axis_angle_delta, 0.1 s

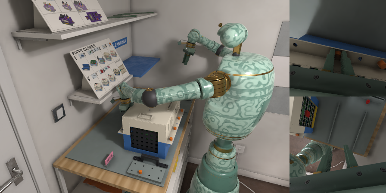R 444 -182 1278, 16 19 -97, 77 -64 0, 31. L 506 384 1025, -11 -3 -99, 35 -94 -1, 16. Base. Camera -286 1127 1728, 59 -67 -45, -76 -65 -1

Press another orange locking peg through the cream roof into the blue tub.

right position: 0.0 0.0 0.0
left position: -0.1 0.0 -0.1; gripper: 3.0
base: 0.0 0.0 0.0
